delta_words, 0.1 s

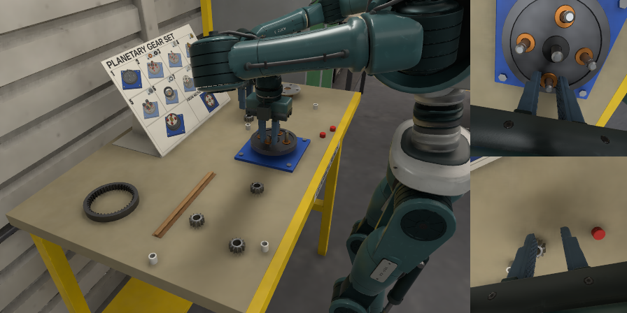R 14 517 1105, -1 100 1, 56 0 83, 33. L 69 501 839, 0 100 0, 90 -1 -43, 22. Base. Camera 563, -2 55 83, 100 4 0

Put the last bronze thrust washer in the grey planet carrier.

L down 6 tipaway 0 close 10 B500500500
